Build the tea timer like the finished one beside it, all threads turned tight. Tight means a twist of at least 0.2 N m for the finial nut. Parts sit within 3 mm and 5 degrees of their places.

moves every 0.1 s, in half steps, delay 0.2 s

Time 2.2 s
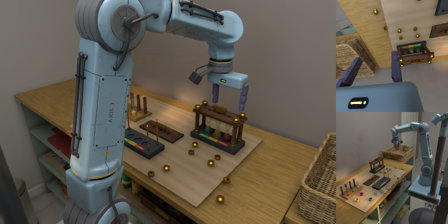C527 R537577417501600500425500566072e475513364

hold
R500494500
R500482500e500482500
R500466500e500464500
R500454500e500456500
R500448500e498458499
R500454500e500460500
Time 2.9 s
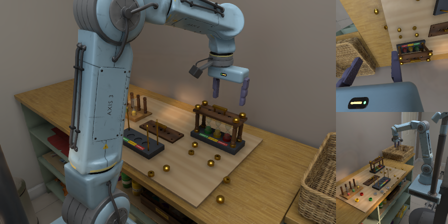C527 R537570417501600500425500566072e475507364

R500460500e500460500
R500466500e500460500
R500474500e502460501
hold
hold
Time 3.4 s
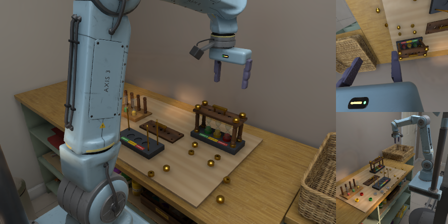C527 R537559417501600500425500566072e475498364

hold
hold
R500498500
B500501500
B500510500
B500524500
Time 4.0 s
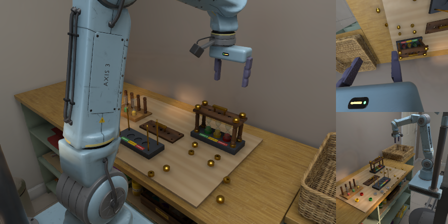C527 R537559417501600500425500566072e475495364

B501539500
B501548499
B500553499
B500550500
B501541500
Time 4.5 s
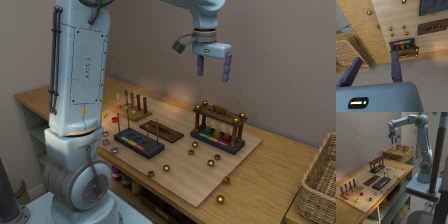C527 R521559431500600500425500566072e459495378

B501528500
B500513500
hold
hold
hold
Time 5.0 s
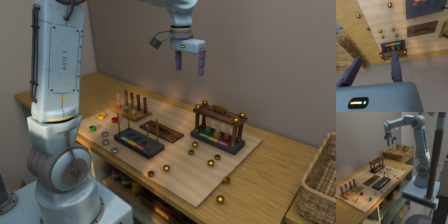C527 R511559440501600500425501566072e449495387

hold
hold
R509506493500494500465
R521514485503486499500
R533528477505476498500
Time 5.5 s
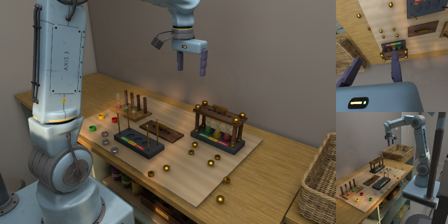C527 R513559439501600500424500565070e450495387

R542542471505470498500
R546552467506464496500
R546556467506464496500
R543556468506464496500
R544560470507464499500
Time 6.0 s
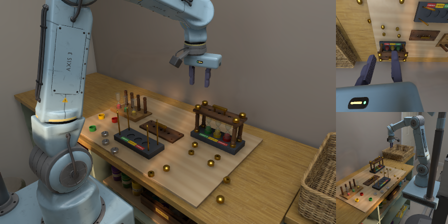C527 R522569432502600505410500543037e454496387

R542560470507462499500
R540560471507464499500
R537564472507464499500
R538566474507462499500
R534566475507462499500
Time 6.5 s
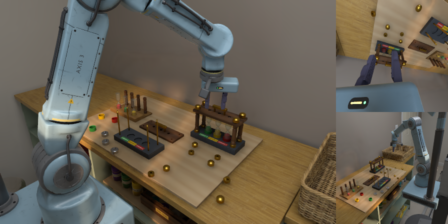C527 R534586423501599512400500509037e464499390

R530566478508464501500
R530568480508464501500
R530572478506462500500
R525570480506464500500
R523574481507464503500
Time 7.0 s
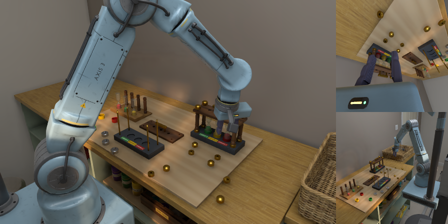C527 R544607416494598518405500470037e484507389

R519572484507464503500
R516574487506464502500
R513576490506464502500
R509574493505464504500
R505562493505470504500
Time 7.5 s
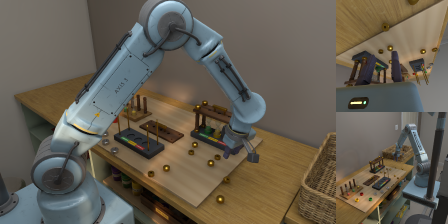C527 R549628412485597520421500439037e502519386

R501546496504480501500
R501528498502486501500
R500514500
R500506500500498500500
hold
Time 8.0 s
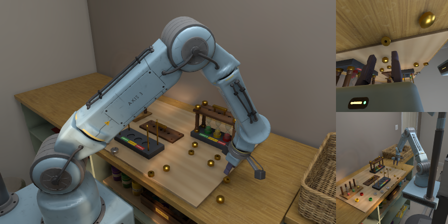C527 R549639411479596519433500426037e510527384

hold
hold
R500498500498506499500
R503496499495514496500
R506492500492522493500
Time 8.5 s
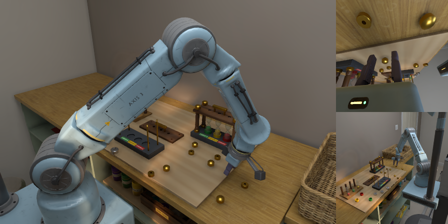C527 R549639411479596519433500426037e511528384

R508490501489526489500e476482533
R508490501487530488500
R507492503487532490500
R510492502486532492500
R510494502484532491500
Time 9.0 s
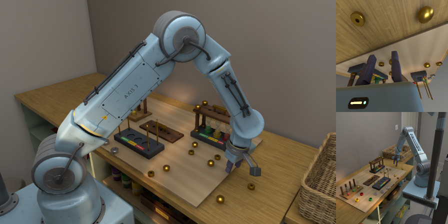C527 R551637411491599513417500444037e506524391

R512494503484532491500
R510494502485532494500
R511494500484532496500
R510494502482532497500
R512496503482530497500
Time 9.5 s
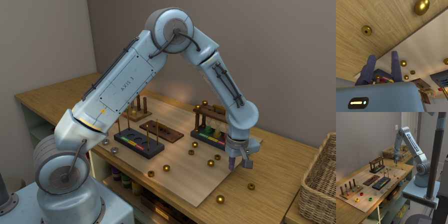C527 R554635412500600499403500475037e500523405

R512498503482530497500
R510498502484530498500
R510498502483532500500
R510500502482532501500
R510504502482532501500
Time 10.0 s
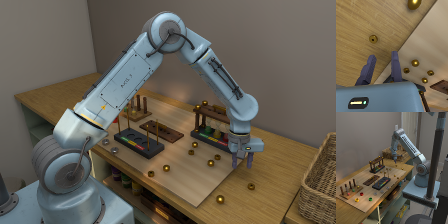C527 R557634412500599485400500501037e497527415

R508504501484530502500e503538540
R508506501483532504500
R507508503485532505500
R504508501484532507500
R502508501484532507500
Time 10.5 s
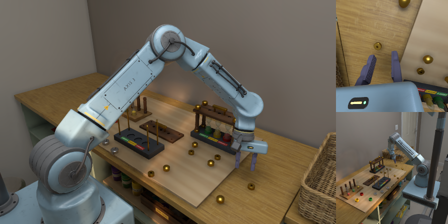C527 R560635413490595471405500532037e498537426

R501512503486532507500
R500512500486532509500
R501510498486532509500
R500510500487530510500
R497510501489530511500
